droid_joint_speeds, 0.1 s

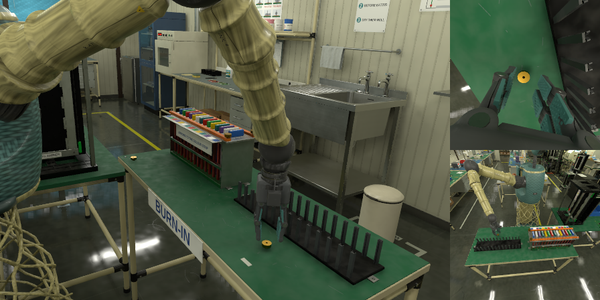R joints 149 59 -8 112 -74 -44 -22, 563 -581 53, 0 -1 -100, 69 -72 0, 42. Torso joints 670. Base. Camera -84 -1080 538, 65 69 -32, 73 -68 4

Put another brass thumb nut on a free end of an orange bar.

[-0.14, -0.02, 0.05, 0.00, -0.05, 0.08, 0.07, 0.62, -0.001, 0.000, 0.000, 0.00]
